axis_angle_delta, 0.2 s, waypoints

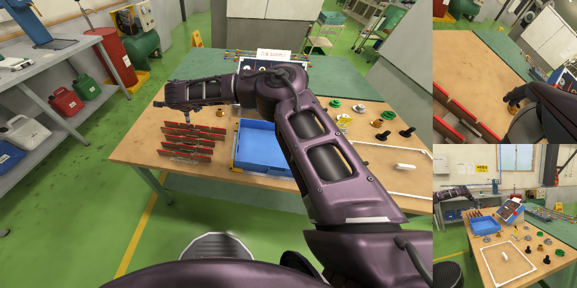R 589 102 130, 9 -2 -100, 98 -17 9, 80, tips 13 -7 104, 20 84 105, 5 86 105, -8 33 56, -18 32 50. Base. Head 0 52. Camera 126 -1 529, 62 0 -79, 0 -100 0

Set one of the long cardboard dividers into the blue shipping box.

position: 3.0 0.4 -5.7; rotation: 0.21 0.98 0.00 3.2; gripper: 4.0; thumb: 0.0 2.1 0.1; index: 0.0 -2.1 0.0; middle: 0.0 -2.1 0.0; ring: 0.0 0.1 0.0; little: 0.1 0.0 0.0
base: 0.0 -0.1 0.0
head: 0.0 -0.1
